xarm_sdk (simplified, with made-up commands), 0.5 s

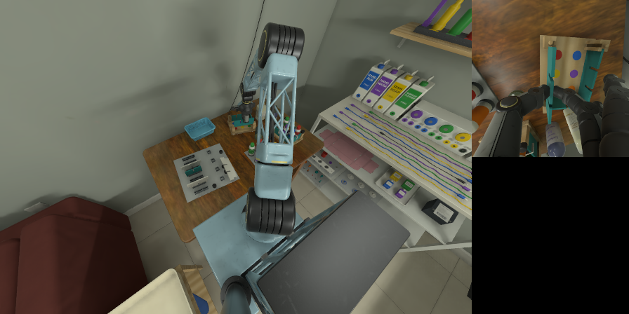R 713 -397 132, 13 -5 -99, 93 -34 14, 0, tips 0 -11 174, 30 103 173, 0 11 177, -30 98 176. Camera -1 163 949, 47 -32 -82, -56 -83 0
arm.set_servo_cartesian([713.2, -396.9, 132.0, 171.9, 0.0, 69.7])
arm.set_gripper_position(0)
arm.move_thumb(0.0, -10.7, 174.3)
arm.move_index(30.3, 103.4, 173.0)
arm.move_middle(0.0, 10.9, 176.9)
arm.move_ring(-30.3, 97.8, 175.7)

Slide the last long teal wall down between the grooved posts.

arm.set_servo_cartesian([713.9, -396.3, 88.0, 171.9, -0.1, 69.7])
arm.move_thumb(0.0, 21.3, 154.3)
arm.move_index(30.3, 103.2, 173.2)
arm.move_middle(0.0, -39.1, 140.1)
arm.move_ring(-30.3, 97.7, 175.7)
